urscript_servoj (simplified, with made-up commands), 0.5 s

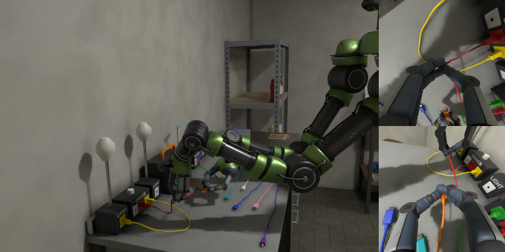R joints -21 27 85 51 -92 28, 655 151 70, 57 67 -47, 82 -44 36, 0, tips 0 -8 143, 12 -2 142, -12 14 147. L joints 8 42 77 27 -87 129, 751 276 82, 12 11 -99, 69 -72 0, 0, tips 0 4 144, 12 -2 146, -12 -2 145. Torso joints 565. Base. Camera 543 1237 526, 16 -97 -20, -99 -15 -4
right: servoj([-0.3622, 0.4731, 1.4812, 0.8919, -1.6054, 0.4839])
right: rq_move(255)
right: set_thumb([0.000, -0.008, 0.143])
right: set_index([0.012, -0.002, 0.142])
right: set_middle([-0.012, 0.014, 0.147])
left: servoj([0.1356, 0.7327, 1.3393, 0.4654, -1.5106, 2.2438])
left: rq_move(255)
left: set_thumb([0.000, 0.004, 0.144])
left: set_index([0.012, -0.002, 0.146])
left: set_middle([-0.012, -0.002, 0.145])
set_torso([0.565])
set_base([0.000, 0.000, 0.0000])

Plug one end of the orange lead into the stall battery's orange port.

right: servoj([-0.3837, 0.3493, 1.7290, 0.6151, -1.4471, 0.8386])
right: set_thumb([0.000, 0.004, 0.138])
right: set_index([0.012, -0.007, 0.140])
right: set_middle([-0.012, -0.005, 0.139])
left: servoj([0.1234, 0.6028, 1.4257, 0.5636, -1.5652, 2.0624])
left: set_thumb([0.000, -0.032, 0.116])
left: set_index([0.012, 0.028, 0.126])
left: set_middle([-0.012, 0.026, 0.127])
set_base([0.000, 0.000, -0.0001])
